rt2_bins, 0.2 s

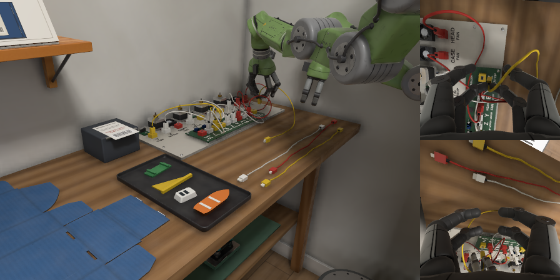R 403 -185 88, 12 12 -99, -34 94 7, 27, tips 18 -22 131, 18 21 131, -18 21 131, -18 -21 131. L 577 -165 91, 4 -25 -97, -100 -6 -3, 48, tips 19 31 147, 18 -33 146, -18 -10 143, -18 6 142. Base. Camera -28 831 416, 60 -69 -41, -75 -66 1

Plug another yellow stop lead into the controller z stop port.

0 128 128 128 128 128 128 201 128 128 128 128 128 128 128 128 128 128 128 128 128 128 128 128 128 128 157 128 128 128 128 128 128 128 128 128 128 128 128 128 128 128
